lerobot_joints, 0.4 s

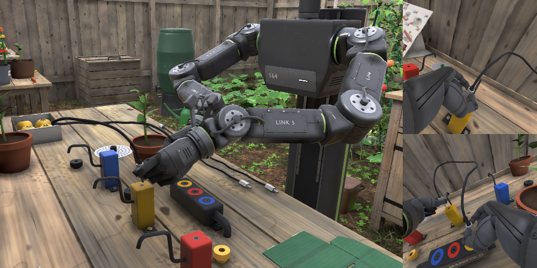R joints 66 12 -86 83 5 -59 155, 641 94 85, 49 73 -48, 79 -60 -9, 3, tips 14 28 90, 15 49 91, 5 38 52, -9 37 47, -18 35 43. L joints 60 25 -56 63 24 -31 105, 773 133 119, 54 -69 -49, -80 -60 -3, 3, tips 15 -29 90, 15 -49 91, 5 -38 52, -9 -37 46, -19 -36 43. Torso joints 683. Base. Camera 1083 667 391, -63 -71 -31, -75 66 2
{"right_j1.pos": 66.2, "right_j2.pos": 12.0, "right_j3.pos": -86.1, "right_j4.pos": 83.2, "right_j5.pos": 5.0, "right_j6.pos": -59.0, "right_j7.pos": 154.6, "right_grip.pos": 3, "right_thumb_x.pos": 14.1, "right_thumb_y.pos": 28.1, "right_thumb_z.pos": 90.2, "right_index_x.pos": 15.3, "right_index_y.pos": 48.6, "right_index_z.pos": 91.4, "right_middle_x.pos": 5.2, "right_middle_y.pos": 37.8, "right_middle_z.pos": 52.4, "right_ring_x.pos": -8.7, "right_ring_y.pos": 36.5, "right_ring_z.pos": 47.1, "right_little_x.pos": -18.4, "right_little_y.pos": 35.0, "right_little_z.pos": 42.5, "left_j1.pos": 59.7, "left_j2.pos": 25.1, "left_j3.pos": -56.1, "left_j4.pos": 63.2, "left_j5.pos": 24.5, "left_j6.pos": -30.7, "left_j7.pos": 105.2, "left_grip.pos": 3, "left_thumb_x.pos": 14.7, "left_thumb_y.pos": -28.8, "left_thumb_z.pos": 90.5, "left_index_x.pos": 15.2, "left_index_y.pos": -49.4, "left_index_z.pos": 91.1, "left_middle_x.pos": 5.3, "left_middle_y.pos": -38.5, "left_middle_z.pos": 52.3, "left_ring_x.pos": -8.5, "left_ring_y.pos": -36.6, "left_ring_z.pos": 46.3, "left_little_x.pos": -18.8, "left_little_y.pos": -35.7, "left_little_z.pos": 42.8, "t1.pos": 682.5, "forward.pos": 0.0, "left.pos": 0.0, "turn_left.pos": 0.0}

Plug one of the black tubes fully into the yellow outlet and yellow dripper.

{"right_j1.pos": 66.2, "right_j2.pos": 12.0, "right_j3.pos": -86.1, "right_j4.pos": 83.2, "right_j5.pos": 5.0, "right_j6.pos": -59.0, "right_j7.pos": 154.6, "right_grip.pos": 0, "right_thumb_x.pos": 14.3, "right_thumb_y.pos": 37.0, "right_thumb_z.pos": 86.0, "right_index_x.pos": 17.3, "right_index_y.pos": 38.8, "right_index_z.pos": 85.3, "right_middle_x.pos": 5.2, "right_middle_y.pos": 37.0, "right_middle_z.pos": 52.9, "right_ring_x.pos": -8.8, "right_ring_y.pos": 36.6, "right_ring_z.pos": 47.1, "right_little_x.pos": -18.0, "right_little_y.pos": 34.4, "right_little_z.pos": 43.0, "left_j1.pos": 58.1, "left_j2.pos": 23.8, "left_j3.pos": -55.3, "left_j4.pos": 62.4, "left_j5.pos": 21.7, "left_j6.pos": -29.6, "left_j7.pos": 106.4, "left_grip.pos": 0, "left_thumb_x.pos": 15.6, "left_thumb_y.pos": -37.6, "left_thumb_z.pos": 86.6, "left_index_x.pos": 16.9, "left_index_y.pos": -40.4, "left_index_z.pos": 86.0, "left_middle_x.pos": 5.3, "left_middle_y.pos": -38.5, "left_middle_z.pos": 52.3, "left_ring_x.pos": -8.6, "left_ring_y.pos": -36.7, "left_ring_z.pos": 46.1, "left_little_x.pos": -18.5, "left_little_y.pos": -35.6, "left_little_z.pos": 43.0, "t1.pos": 682.5, "forward.pos": -0.1, "left.pos": 0.0, "turn_left.pos": 0.0}
